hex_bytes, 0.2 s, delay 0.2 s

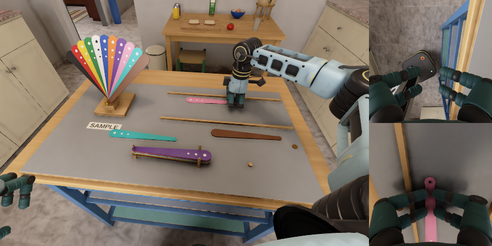R 194 453 516, 0 100 1, -11 1 -99, 6, tips 19 -12 109, 19 11 109, -19 13 109, -19 -13 109. L -339 371 84, 0 100 0, 13 0 99, 28, tips 19 22 109, 19 -22 109, -19 -22 109, -19 22 109. Head -24 48. Camera 459, 0 74 67, 100 0 0

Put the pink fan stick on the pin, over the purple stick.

7F780876C80180A7E4FFF800800800800800800800800800800800800800800800800800800BF2800800800800800800800800800800800800800800
